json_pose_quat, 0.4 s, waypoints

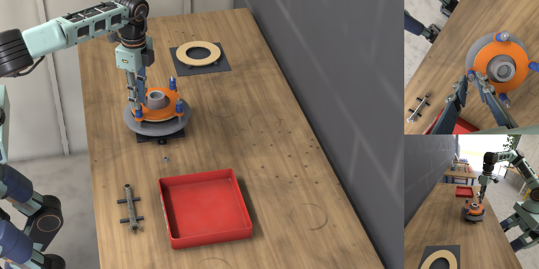R 471 -56 145, -1 1 -100, 60 80 1, 22. Base. Camera 363 -1563 1231, 14 76 -63, 98 -19 -1
{"arm": {"position": [0.471, -0.056, 0.145], "rotation": [0.004, -0.319, -0.948, -0.004], "gripper": 0.022}, "base": [0.000, 0.000, 0.000]}

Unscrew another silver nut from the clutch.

{"arm": {"position": [0.471, -0.057, 0.145], "rotation": [0.003, -0.514, -0.858, -0.005]}}
